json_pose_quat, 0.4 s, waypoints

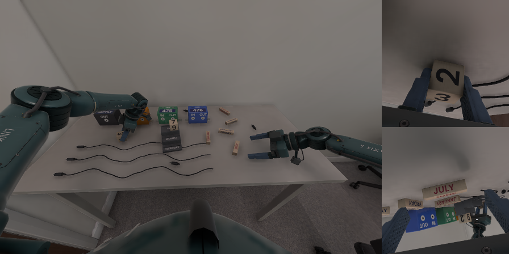R 490 -237 50, 27 77 -58, -94 34 1, 103. L 543 376 22, -25 52 -82, -90 -43 1, 38. Base. Camera 113 5 477, 75 5 -66, 7 -100 0
{"right": {"position": [0.490, -0.237, 0.050], "rotation": [0.373, -0.508, 0.729, 0.267], "gripper": 0.103}, "left": {"position": [0.543, 0.376, 0.022], "rotation": [0.158, -0.806, 0.511, 0.256], "gripper": 0.038}, "base": [0.000, 0.000, 0.000]}

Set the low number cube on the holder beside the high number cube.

{"left": {"position": [0.547, 0.348, 0.074], "rotation": [0.084, -0.825, 0.533, 0.168], "gripper": 0.026}}
